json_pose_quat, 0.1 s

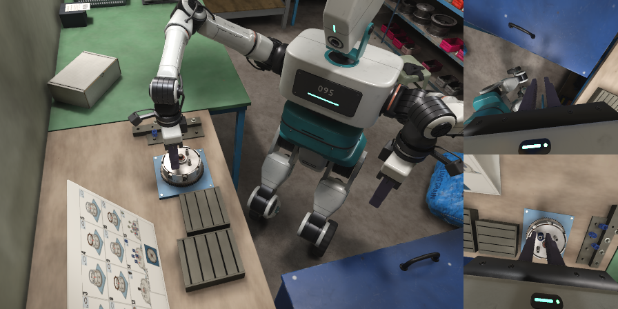R 515 -292 94, 0 0 -100, -67 -74 0, 25. L 400 249 206, 0 0 -100, 99 -17 0, 20. Base. Camera 989 171 855, -58 -33 -74, -54 84 5
{"right": {"position": [0.515, -0.292, 0.094], "rotation": [0.002, -0.934, 0.358, 0.000], "gripper": 0.025}, "left": {"position": [0.400, 0.249, 0.206], "rotation": [0.001, -0.764, -0.645, 0.001], "gripper": 0.020}, "base": [0.000, 0.000, 0.000]}

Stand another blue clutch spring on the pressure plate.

{"right": {"position": [0.515, -0.293, 0.100]}}
